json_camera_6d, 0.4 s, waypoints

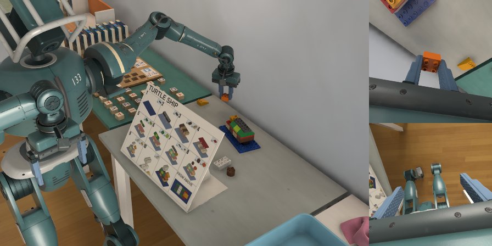R -306 113 1032, -1 82 57, -73 38 -57, 110. L 181 -120 1803, 7 73 68, -89 -26 37, 31. Base. Camera 1795, 1 -82 -57
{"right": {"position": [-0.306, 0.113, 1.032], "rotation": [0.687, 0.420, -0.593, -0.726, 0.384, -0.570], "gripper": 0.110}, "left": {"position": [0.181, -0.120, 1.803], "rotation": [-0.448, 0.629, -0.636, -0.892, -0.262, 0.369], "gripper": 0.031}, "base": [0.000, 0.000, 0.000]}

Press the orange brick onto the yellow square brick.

{"right": {"position": [-0.306, 0.113, 1.032], "rotation": [0.687, 0.420, -0.593, -0.726, 0.385, -0.570], "gripper": 0.110}, "left": {"position": [0.202, -0.089, 1.729], "rotation": [0.084, 0.686, -0.723, -0.996, 0.048, -0.071], "gripper": 0.018}, "base": [0.000, 0.000, 0.000]}
